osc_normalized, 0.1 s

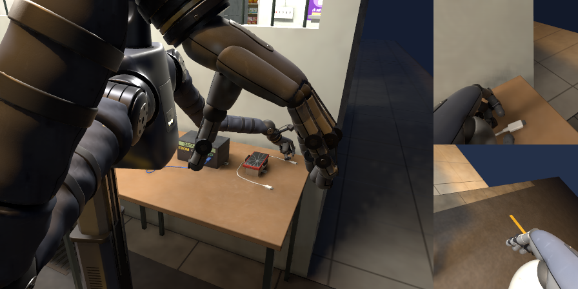R 306 -455 539, 0 0 -100, 100 0 0, 96, tips 15 -12 123, 21 106 124, 4 106 125, -13 107 122, -28 104 102. L 579 600 25, 36 -22 -91, -52 -85 0, 17, tips 17 -25 106, 17 -69 108, 6 -44 74, -10 -40 66, -22 -39 59. Base. Camera 281 -720 675, -5 91 -41, 100 6 2

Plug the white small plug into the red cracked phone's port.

[0.000, 0.000, 0.000, 0.000, 0.000, 0.000, -1.00, 0.000, 0.000, 0.000, 0.000, 0.000, 0.000, 0.000, 0.000, 0.000, 0.000, 0.000, 0.000, 0.000, 0.000, 0.000, 0.038, 0.002, -0.048, 0.014, 0.001, -0.017, 0.65, 0.000, 0.000, 0.000, 0.000, 0.000, 0.000, 0.000, 0.000, 0.000, 0.000, 0.000, 0.000, 0.000, 0.000, 0.000, 0.000, 0.000, 0.000]
